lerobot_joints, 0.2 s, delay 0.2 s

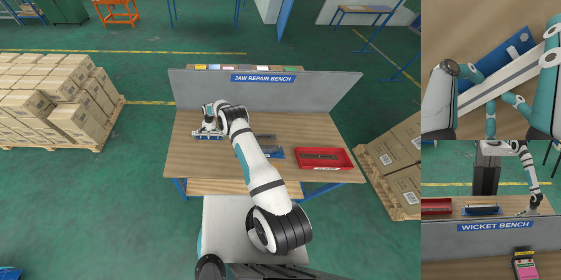R joints -19 77 56 0 47 19, 703 216 15, 0 0 -100, 100 -1 0, 40, tips 0 -32 133, 113 -37 129, 16 21 132, -16 22 132, -112 -37 129. Torso joints 869. Base. Camera 15 190 943, 56 1 -83, 3 -100 0
{"j1.pos": -18.6, "j2.pos": 77.3, "j3.pos": 55.8, "j4.pos": -0.1, "j5.pos": 46.7, "j6.pos": 19.2, "grip.pos": 26, "thumb_x.pos": 0.0, "thumb_y.pos": -31.6, "thumb_z.pos": 133.1, "index_x.pos": 112.7, "index_y.pos": -36.7, "index_z.pos": 129.0, "middle_x.pos": 15.6, "middle_y.pos": 21.4, "middle_z.pos": 132.2, "ring_x.pos": -15.6, "ring_y.pos": 21.6, "ring_z.pos": 132.3, "little_x.pos": -112.3, "little_y.pos": -36.6, "little_z.pos": 129.4, "t1.pos": 869.2, "forward.pos": 0.0, "left.pos": 0.0, "turn_left.pos": 0.0}

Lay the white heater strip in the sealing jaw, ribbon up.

{"j1.pos": -18.6, "j2.pos": 77.3, "j3.pos": 55.8, "j4.pos": -0.1, "j5.pos": 46.7, "j6.pos": 19.2, "grip.pos": 14, "thumb_x.pos": 0.0, "thumb_y.pos": -24.6, "thumb_z.pos": 129.1, "index_x.pos": 103.2, "index_y.pos": -33.4, "index_z.pos": 137.4, "middle_x.pos": 11.6, "middle_y.pos": 16.4, "middle_z.pos": 129.3, "ring_x.pos": -12.6, "ring_y.pos": 17.6, "ring_z.pos": 129.3, "little_x.pos": -102.9, "little_y.pos": -33.3, "little_z.pos": 137.8, "t1.pos": 869.3, "forward.pos": -0.1, "left.pos": -0.2, "turn_left.pos": 0.0}
